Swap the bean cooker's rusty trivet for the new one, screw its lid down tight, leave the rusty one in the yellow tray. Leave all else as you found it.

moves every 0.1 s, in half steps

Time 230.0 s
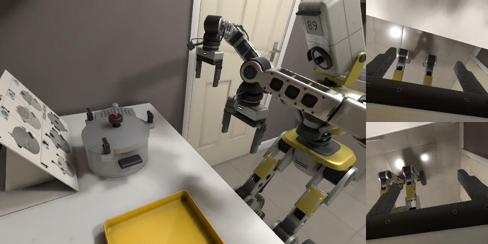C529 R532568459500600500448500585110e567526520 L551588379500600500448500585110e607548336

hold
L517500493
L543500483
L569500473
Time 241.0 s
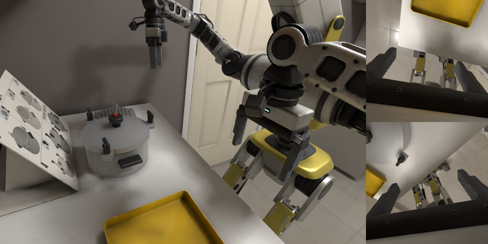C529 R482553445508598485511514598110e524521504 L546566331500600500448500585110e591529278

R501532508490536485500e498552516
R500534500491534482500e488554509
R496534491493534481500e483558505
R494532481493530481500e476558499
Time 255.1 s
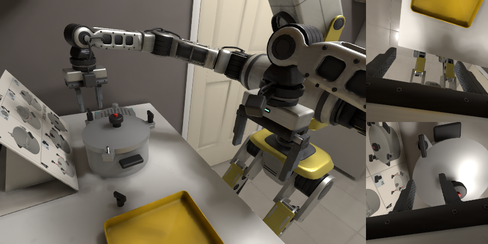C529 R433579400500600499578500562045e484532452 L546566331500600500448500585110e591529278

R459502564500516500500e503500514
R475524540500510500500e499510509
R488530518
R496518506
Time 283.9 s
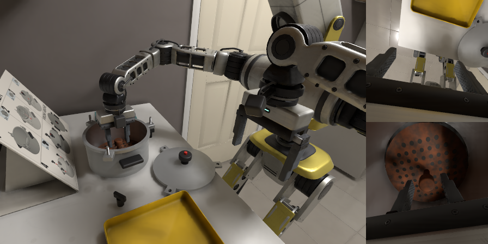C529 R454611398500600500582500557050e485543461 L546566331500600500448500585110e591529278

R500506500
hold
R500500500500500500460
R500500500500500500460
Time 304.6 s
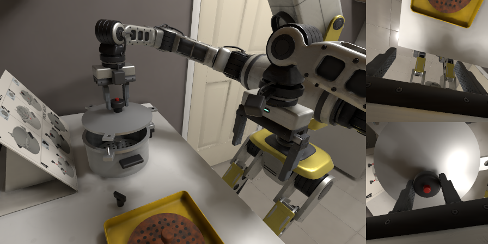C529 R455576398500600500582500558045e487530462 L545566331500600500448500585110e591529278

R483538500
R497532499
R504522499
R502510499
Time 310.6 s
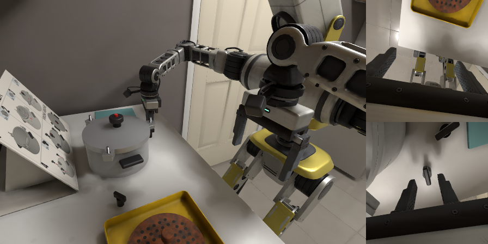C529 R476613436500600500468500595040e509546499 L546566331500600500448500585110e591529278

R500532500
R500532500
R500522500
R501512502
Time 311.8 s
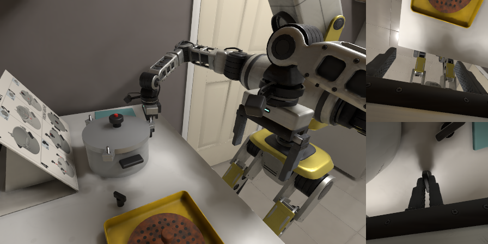C529 R476619437500600500469500595009e509546498 L546566331500600500448500585110e591529278

R500442496
R501416487
R505402474
R508400460
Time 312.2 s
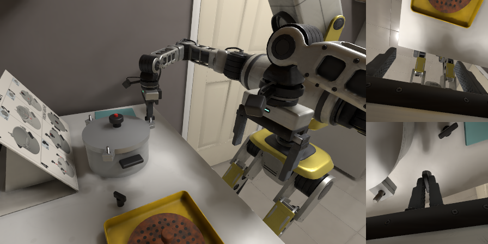C529 R476603434500600499469501595009e509545498 L546566331500600500448500585110e591529278

R510406449502500499500e464472465
R511410440e456464453
R510416438e460460453
R509438447
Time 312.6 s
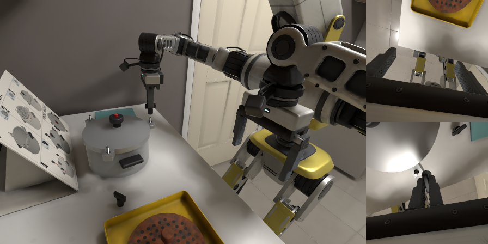C529 R478583422500600500469500595009e500538490 L546567331500600500448500585110e591529278

R507462458
R504500473
R502530488
R501536497
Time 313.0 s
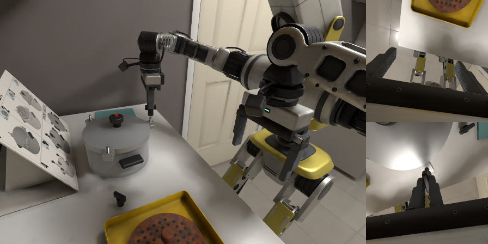C529 R479583415500600501469500595009e497536485 L546566331500600500448500585110e591529278

R500522500
R500510500
R500504500
hold
hold
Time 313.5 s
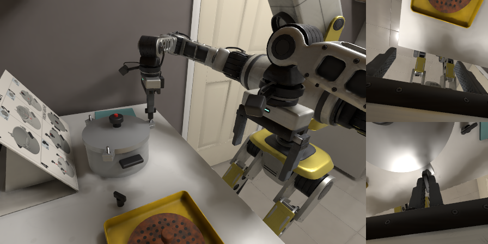C529 R479585415500600500469500595009e497537485 L546566331500600500448500585110e591529278

R500506500
R500512500
R500516500
R500516500500508500500
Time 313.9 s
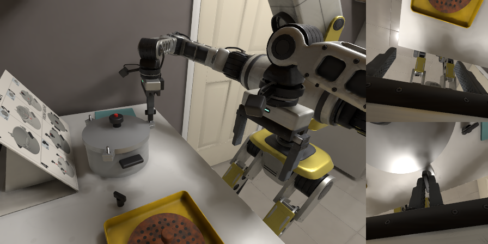C529 R479586415500600500469500595009e497537485 L546566331500600500448500585110e591529278

R500510500500546500500
R500502500500588500500
R500502500500610500500
R500502500500606500536e501498504
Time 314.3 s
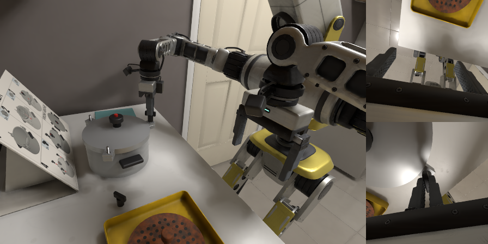C529 R479588415500600500522500598009e497538485 L546566331500600500448500585110e591529278

R500502500500566500500
R500502500500524500500
R500500500500504500500
R503500497
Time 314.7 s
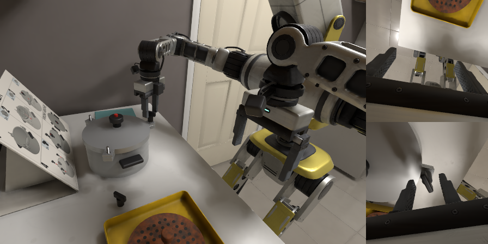C529 R479588415500600500550500587045e497538485 L546566331500600500448500585110e591529278

R513498480500492500500
R524498463500484500500
R521498455500482500500
R507500458500482500500
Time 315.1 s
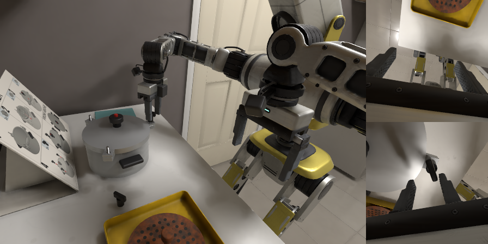C529 R483588409500600500542500591045e494536480 L546566331500600500448500585110e591529278

R483500462498482501500
R461500468498482501500e485488467
R446500494500482500500
R442498521500480500500
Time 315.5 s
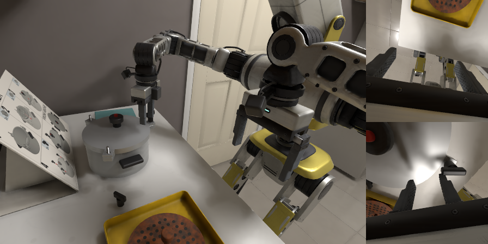C529 R477588404500600500530500596045e491535474 L546567331500600500448500585110e591529278

R459500538498482501500
R488502539500482500500
R516500541501482502500
R538500537501482502500
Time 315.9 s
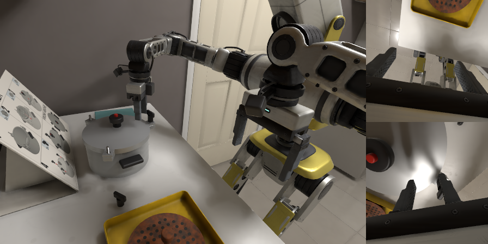C529 R473588411500600500516500599044e494537480 L546566331500600500448500585110e591529278

R560500517500482500500
R572500491502482499500
R558500473501482497500
R529500465499482498500
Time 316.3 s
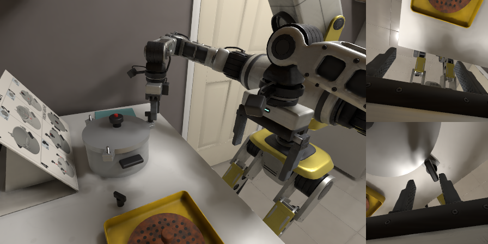C529 R485588411499600500503500600045e495537482 L546566331500600500448500585110e591529278

R501500459499482498500
R478500455500480500500
R452500472500480500500e484492470
R438500496500482500500e495492487
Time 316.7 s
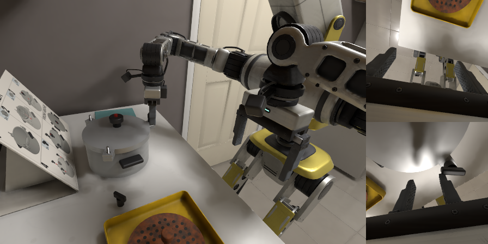C529 R481588404500600500489500599045e491536475 L546566331500600500448500585110e591529278

R448500516498482501500
R472500528500482500500
R500500543501482502500
R520500550501482502500
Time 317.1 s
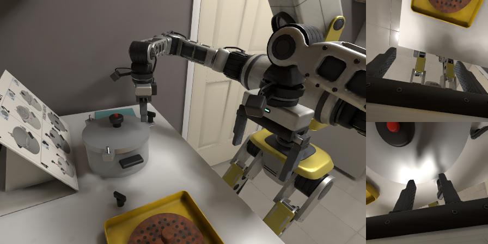C529 R475588409500600500475500597044e493536479 L546566331500600500448500585110e591529278

R548500539500482500500
R568500520500482500500
R564502498502482499500
R541500479502482499500
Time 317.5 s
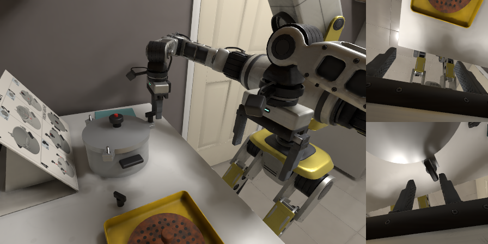C529 R485588414499600500464500593045e497538485 L546566331500600500448500585110e591529278

R517500461499482498500
R497500449499482498500
R467500455499482498500
R445500470500482500500
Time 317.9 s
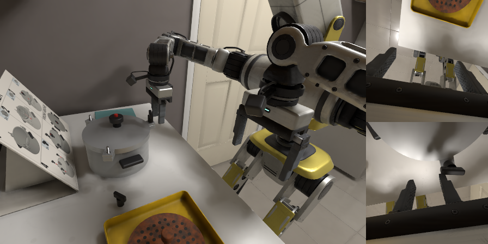C529 R486588405500600501451499587045e492536477 L546566331500600500448500585110e591529278

R446500494498482501500
R464502517498482501500e507498512
R481500540498482501500
R500500554501482502500
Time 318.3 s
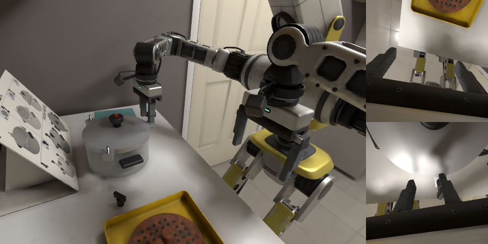C529 R478588407501600500439501579044e493536478 L546566331500600500448500585110e591529278

R534500553501482502500
R555500541500482500500
R521500520
R471502503502496499500
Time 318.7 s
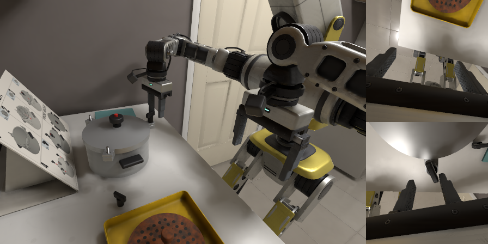C529 R485588416500600499431500572045e498539487 L546566331500600500448500585110e591529278

R464502497
hold
R500500500
R499500498500500500460
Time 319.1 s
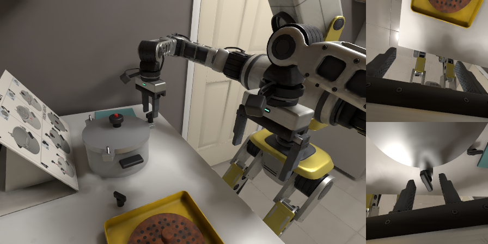C529 R479588416500600500430500572045e497538485 L546566331500600500448500585110e591529278

R499500498500500500460
R500500500500500500470
hold
R500502500498504501500
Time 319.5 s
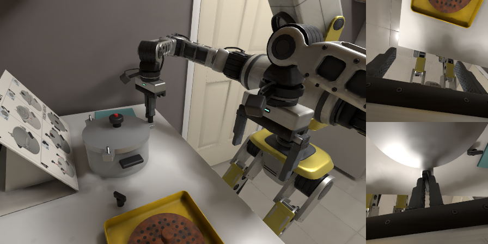C529 R479588415500600500430500572009e497538485 L546566331500600500448500585110e591529278

R500506500498516501500
R500510500500536500500
R500510500500568500500
R500510500500594500500e501498502
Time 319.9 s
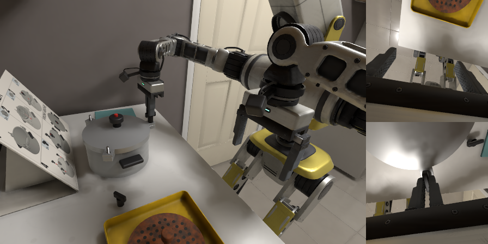C529 R479589415500600500452500588009e497539485 L546566331500600500448500585110e591529278

R500510500500598500500e501498502
R500510500500590500500e503496501
R500510500500576500500
R500510500500564500500
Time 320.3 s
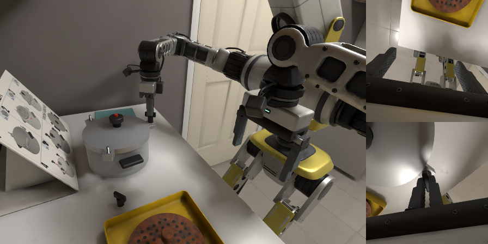C529 R479589415500600500514500599009e497538485 L546567331500600500448500585110e591529278

R500510500500554500500
R500510500500546500500
R500510500500530500500
hold
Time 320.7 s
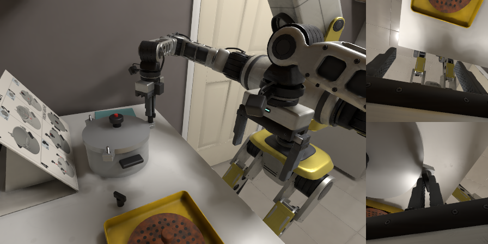C529 R479589415499600500541500591010e497538485 L546566331500600500448500585110e591529278

hold
R500510500499506498540
hold
hold
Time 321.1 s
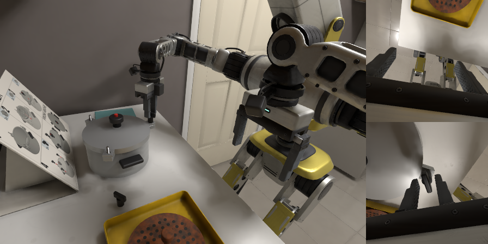C529 R479590415500600500542500591045e497538485 L546567331500600500448500585110e591529278

hold
R500496500500502500490
R500478500
R498460501
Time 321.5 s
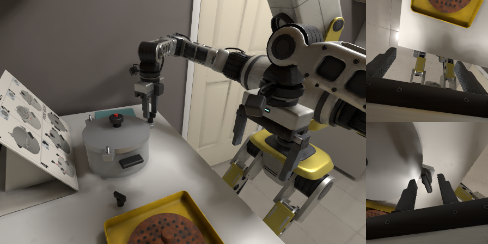C529 R479588415500600500544500590040e497538485 L546566331500600500448500585110e591529278

R492456507500504500500
R481468518500510500500
R467498537500518500500
R456526552500524500500
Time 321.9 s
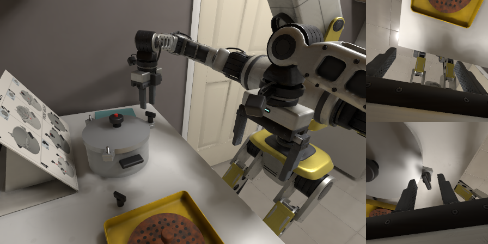C529 R475582419500600500550500587040e499537487 L546566331500600500448500585110e591529278

R446544560500528500500
R443550563500532500500
R443554563501532502500
R444558561503530501500e515508516
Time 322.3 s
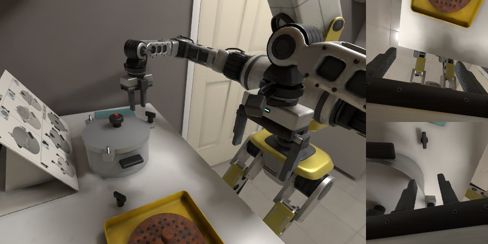C529 R465591431500600499566500575040e503542493 L546566331500600500448500585110e591529278

R453570551500524500500
R464578540500520500500
R478580526501512502500
R488566513501506502500
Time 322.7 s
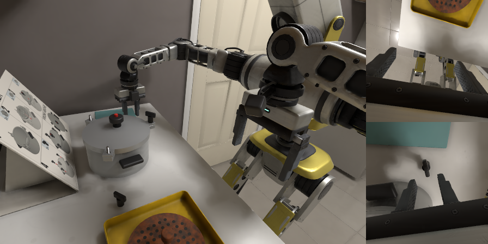C529 R456608441501600500578500562040e504544494 L546566331500600500448500585110e591529278

R495538504
R500512500
hold
R500500500
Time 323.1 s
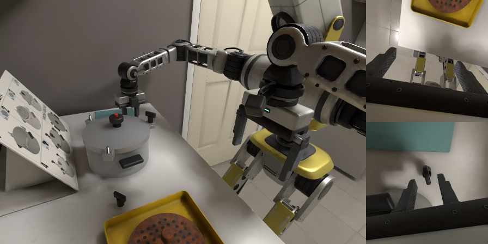C529 R455613442500600500579500562040e504545494 L546566331500600500448500585110e591529278

R500502500
R500516500
R500530500
R498530501
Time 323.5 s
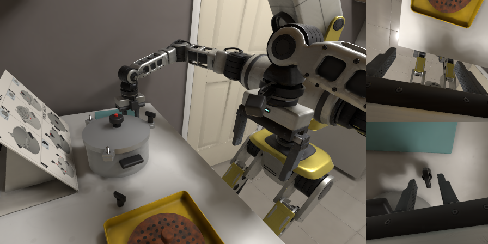C529 R455617442500600500579500562040e503545493 L546566331500600500448500585110e591529278

R500522500
R500512500
hold
hold
R500500500500500500460
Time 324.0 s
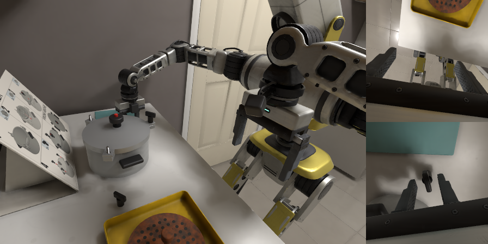C529 R455620442500600500579500562040e503546493 L546566331500600500448500585110e591529278

hold
hold
hold
R500496500
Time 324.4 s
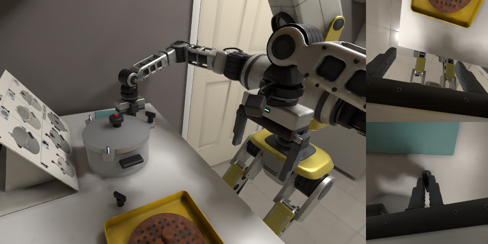C529 R455620442500600500579500562009e503546493 L546566331500600500448500585110e591529278

R500472500
R497444497
R489422489
R482410481
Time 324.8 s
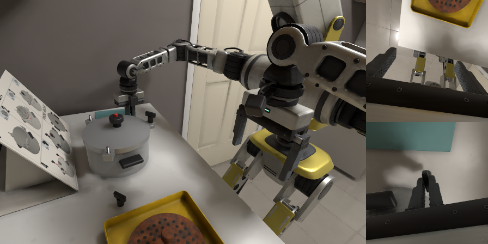C529 R454609441500600500579500562009e503544493 L546566331500600500448500585110e591529278

R470408469
R460416460e466468458
R451428448
R445436442
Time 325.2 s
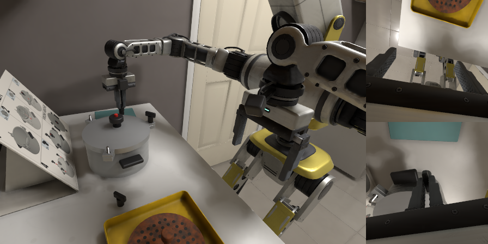C529 R446591433500600500579500562009e496539485 L546566331500600500448500585110e591529278

R441442439
R440442440
R440446440
R444452440
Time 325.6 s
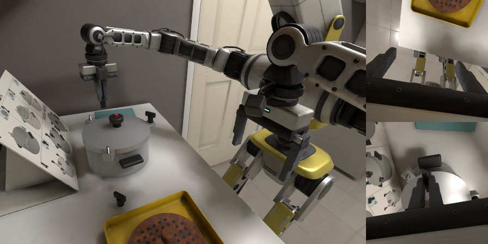C529 R434579420501600500579500562009e488533467 L546566331500600500448500585110e591529278

R455482451
R465512466
R478536483
R491544493
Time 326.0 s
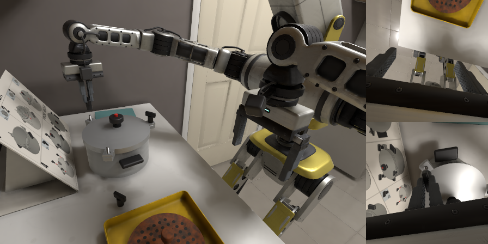C529 R426578412500600500579500562009e484533453 L546566331500600500448500585110e591529278

R497536499
R501524502
hold
R500504500
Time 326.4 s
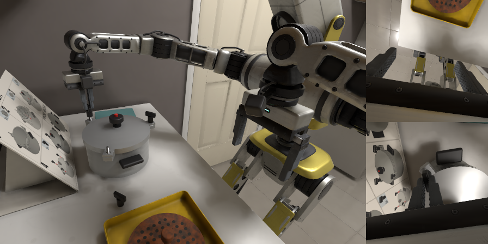C529 R426585412500600500579500562009e484535454 L546566331500600500448500585110e591529278

hold
hold
R500506500
R500512500
R501516502
